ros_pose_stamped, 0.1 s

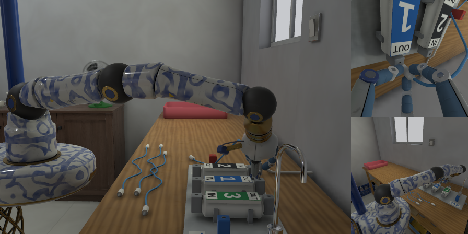R 718 -56 108, 17 64 -75, 33 68 66, 15, tips 0 -20 146, 13 0 145, -13 1 146. Base. Camera 548 -875 384, -7 98 -17, 100 7 -1
pose: {position: {x: 0.7185, y: -0.0562, z: 0.1082}, orientation: {x: 0.185, y: 0.916, z: 0.356, w: 0.019}}
gripper: {position: 0.0145}
thumb: {thumb_x: 0.0000, thumb_y: -0.0198, thumb_z: 0.1464}
index: {index_x: 0.0128, index_y: 0.0002, index_z: 0.1452}
middle: {middle_x: -0.0131, middle_y: 0.0008, middle_z: 0.1456}
base: {forward: 0.0000, left: 0.0000, turn_left: 0.000}

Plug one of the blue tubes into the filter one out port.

pose: {position: {x: 0.7222, y: -0.0521, z: 0.1032}, orientation: {x: 0.185, y: 0.916, z: 0.355, w: 0.019}}
gripper: {position: 0.0001}
index: {index_x: -0.0077, index_y: -0.0024, index_z: 0.1343}
middle: {middle_x: 0.0079, middle_y: -0.0014, middle_z: 0.1345}
base: {forward: 0.0000, left: -0.0001, turn_left: 0.000}
